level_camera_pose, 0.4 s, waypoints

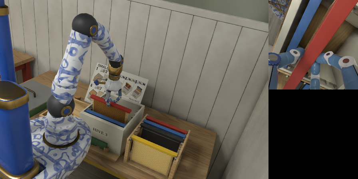R -28 722 1106, -1 100 -2, 43 2 90, 17, tips 0 -26 147, 8 9 142, -7 9 143. Base. Camera 1714, 7 49 87, 99 -14 0
R493681527499600498543502590017t500500500i500500500m500500500 B500500500

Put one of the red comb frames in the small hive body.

R493693527499600498543502590002t500514495i495493496m505492496
